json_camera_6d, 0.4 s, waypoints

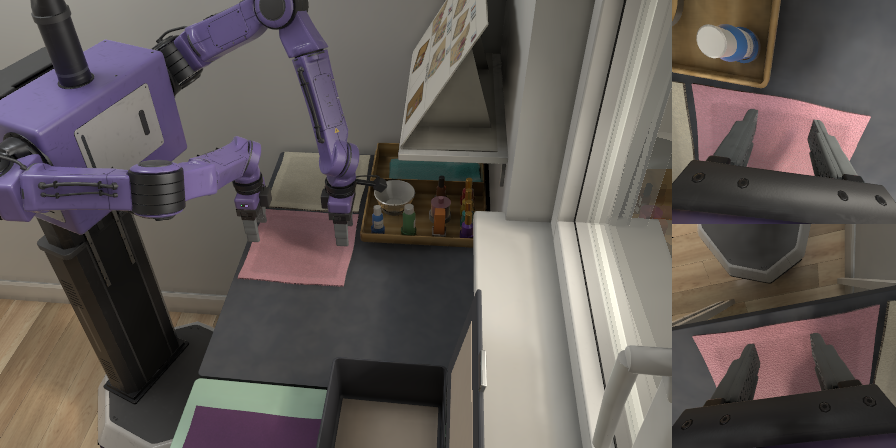R -191 8 1561, 7 75 65, 15 -66 74, 60. L 20 17 1521, 7 75 66, -15 66 -74, 60. Base. Camera 1829, -7 -75 -66
{"right": {"position": [-0.191, 0.008, 1.561], "rotation": [-0.986, -0.049, 0.158, 0.151, -0.657, 0.739], "gripper": 0.060}, "left": {"position": [0.020, 0.017, 1.521], "rotation": [0.986, 0.053, -0.159, -0.154, 0.658, -0.737], "gripper": 0.060}, "base": [0.000, 0.000, 0.000]}

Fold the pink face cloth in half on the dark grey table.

{"right": {"position": [-0.190, 0.035, 1.585], "rotation": [-0.986, -0.049, 0.160, 0.152, -0.657, 0.738], "gripper": 0.060}, "left": {"position": [0.023, 0.048, 1.548], "rotation": [0.986, 0.051, -0.160, -0.154, 0.657, -0.738], "gripper": 0.060}, "base": [0.000, 0.000, 0.000]}
